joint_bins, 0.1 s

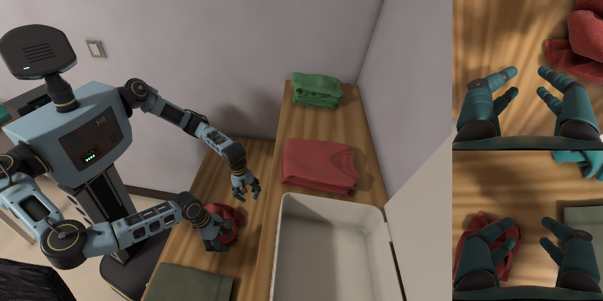R joints 75 15 -94 77 -120 60 -33, 575 20 110, 38 19 -90, 24 -96 -10, 40, tips 18 -28 131, 19 28 131, -19 28 131, -19 -28 131. L joints 39 30 -36 88 35 -95 65, 564 234 110, 24 6 -97, -79 -57 -23, 29, tips 19 23 131, 19 -23 131, -19 -23 131, -19 23 131. Torso joints 733. Base. Camera 828 -333 921, -39 63 -67, 87 49 -5

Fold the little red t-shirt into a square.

128 128 128 128 128 128 128 92 128 128 128 128 128 128 128 128 128 128 128 128 128 128 128 128 128 128 128 67 128 128 128 128 128 128 128 128 128 128 128 128 121 128 128 128
